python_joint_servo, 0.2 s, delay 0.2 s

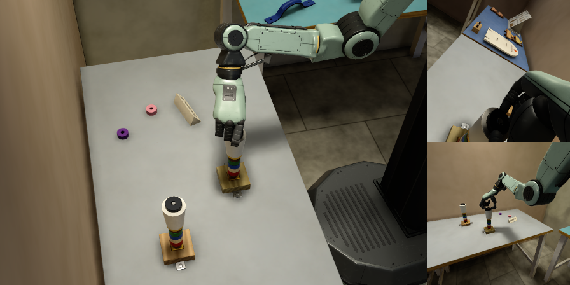R joints 7 23 81 36 -94 -71, 633 58 1005, 0 0 -100, 35 94 0, 20, tips 22 29 129, 23 82 131, 8 52 89, -14 48 79. Torso joints 832. Camera 1012 1035 2228, -20 -61 -77, -95 30 1
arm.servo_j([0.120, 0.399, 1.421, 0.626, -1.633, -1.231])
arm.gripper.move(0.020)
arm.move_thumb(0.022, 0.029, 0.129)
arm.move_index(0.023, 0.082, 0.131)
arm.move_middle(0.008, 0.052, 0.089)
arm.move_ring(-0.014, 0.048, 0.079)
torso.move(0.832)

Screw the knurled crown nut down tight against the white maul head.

arm.servo_j([0.104, 0.302, 1.567, 0.534, -1.498, -0.936])
arm.gripper.move(0.004)
arm.move_thumb(0.024, 0.053, 0.119)
arm.move_index(0.027, 0.059, 0.119)
arm.move_middle(0.008, 0.052, 0.082)
arm.move_ring(-0.014, 0.048, 0.074)
